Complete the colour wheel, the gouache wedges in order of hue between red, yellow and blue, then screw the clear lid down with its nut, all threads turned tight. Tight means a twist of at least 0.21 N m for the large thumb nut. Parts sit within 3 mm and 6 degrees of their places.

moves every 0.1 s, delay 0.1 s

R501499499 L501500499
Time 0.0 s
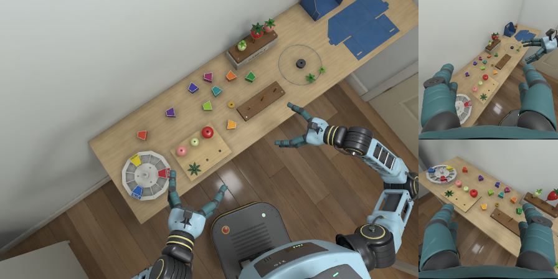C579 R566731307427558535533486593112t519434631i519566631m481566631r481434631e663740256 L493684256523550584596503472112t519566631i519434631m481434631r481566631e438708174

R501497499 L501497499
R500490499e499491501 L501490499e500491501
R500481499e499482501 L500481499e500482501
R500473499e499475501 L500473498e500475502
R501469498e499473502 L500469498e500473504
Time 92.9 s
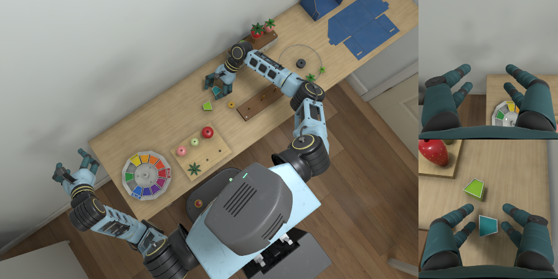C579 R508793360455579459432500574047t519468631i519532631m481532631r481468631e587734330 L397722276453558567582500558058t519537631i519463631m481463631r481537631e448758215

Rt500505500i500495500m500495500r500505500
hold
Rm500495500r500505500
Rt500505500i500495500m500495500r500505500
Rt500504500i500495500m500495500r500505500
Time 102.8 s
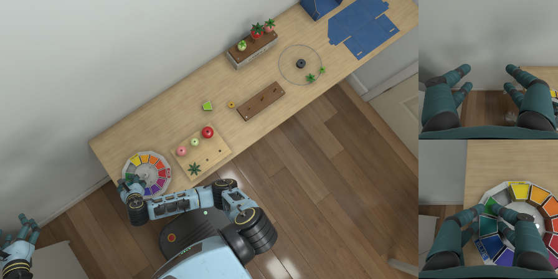C579 R422791263464580549581501558009t519487631i519513631m481524631r481476632e517758251 L358722228453558567582500557058t519537631i519463631m481463631r481537631e409758167

Rt500495500i500505500m500504500r500496500
Rt500486500i500514500m500511499r500490499
Rt500483500i500518500m500513499r500488499
Rt500486500m500507500r500493499
Rm500501500r500499500
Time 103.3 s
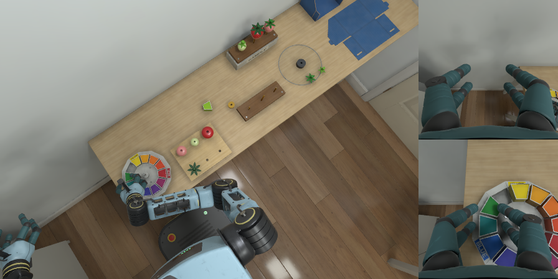C579 R422791263464580549581501558041t519471631i519528631m481535631r481465631e517758251 L358722228453558567582500557058t519537631i519463631m481463631r481537631e409758167

Rm500497500
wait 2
Rr500501500
R501497500
R501492500
R501485500
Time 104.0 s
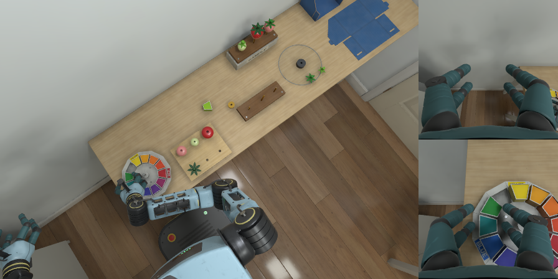C579 R422790263464580549581501558047t519468631i519532631m481533631r481468631e516758251 L358722228453558567582500557058t519537631i519463631m481463631r481537631e409758167

R501477500e495497505
R507469506e497496509
R516462517500502500500e504495514
R528463531500504500500e516495519
R539472543500505500500e528495521
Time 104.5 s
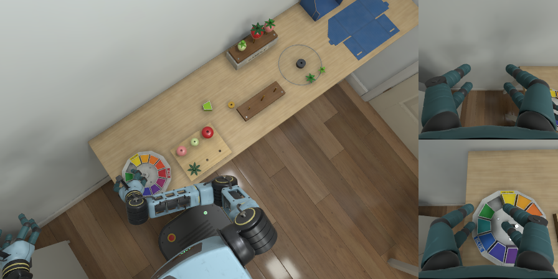C579 R425778267464580549582501557047t519468631i519532631m481532631r481468631e516757254 L358722228453557567582500557058t519537631i519463631m481463631r481537631e409758167

R547483550501506500500e539495522
R551491554501506499500e545493520
R551495556501507499500e547491518
R551498556501507499500e548488515
R551499556501507500500e548485513
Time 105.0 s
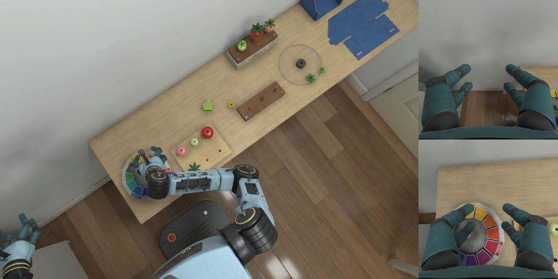C579 R448772292470580552587501549047t519468631i519532631m481532631r481468631e537753264 L358722228453557567582500557058t519537631i519463631m481463631r481537631e409758167

R551500555501507500500e547483511
R551499555501507500500e544481509
R551499555501507499500e541479508
R551499555501507499500e538477507
R550499555501507500500e535476505
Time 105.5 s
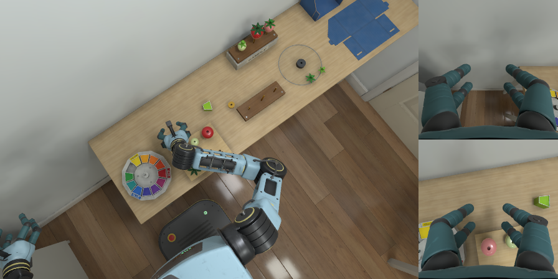C579 R471772316475579556592501540047t519468631i519532631m481532631r481468631e557744268 L358722228453557567582500557058t519537631i519463631m481463631r481537631e409758167

R550500555501507500500e531476504
R550502554501506500500
R549508553501506499500
R547517551501506499500
R538526541501506500500
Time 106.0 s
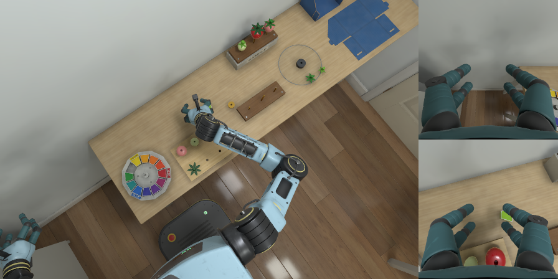C579 R491774338480579558595500532047t519468631i519532631m481532631r481468631e568736268 L358722228453557567582500557058t519537631i519463631m481463631r481537631e409758167

R525534525
R512531511e498505497
R504520502e497504499
R501508499
R500502498500500499500
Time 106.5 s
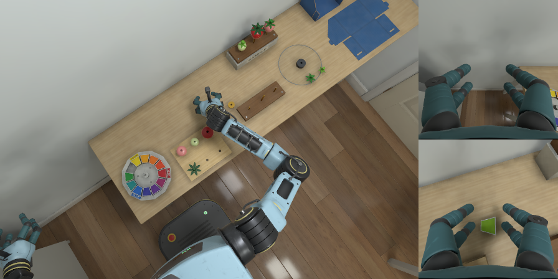C579 R500786347482579559596500528047t519468631i519532631m481532631r481468631e569736267 L358722228453558567582500557058t519537631i519463631m481463631r481537631e409758167

hold
hold
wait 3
R499499498
hold
hold
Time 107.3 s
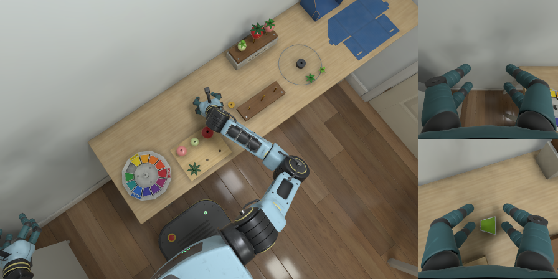C579 R500786347483579559596500528047t519468631i519532631m481532631r481468631e569736267 L358722228453558567582500557058t519537631i519463631m481463631r481537631e409758167

hold
R500506499500500501500
R500514500500501501500
R501519499
R501518499
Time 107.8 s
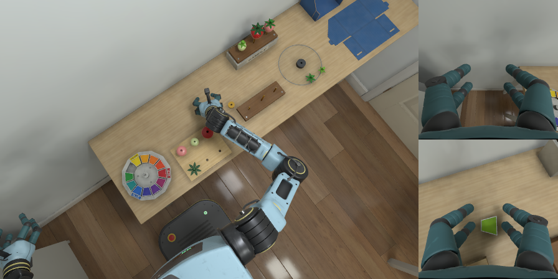C579 R500789347483579559596500528047t519468631i519532631m481532631r481468631e568737267 L358722228453558567582500557058t519537631i519463631m481463631r481537631e409758167

R500512499
hold
hold
hold
Rt500505500i500495500m500494500r500505500
Rm500490500
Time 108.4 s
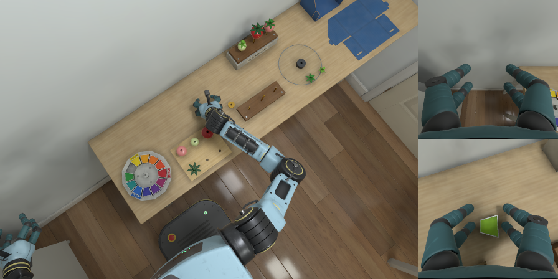C579 R500793347483579559596500527046t519469631i519532631m481532631r481468631e567739266 L358722228453558567582500557058t519537631i519463631m481463631r481537631e409758167

Ri500495500m500495500r500505500
Rt500505500i500495500m500495500r500505500
Rt500505500i500495500m500497500r500506500
Ri500494499m500493499r500507499
Rt500513496i500479493m500478493r500521493
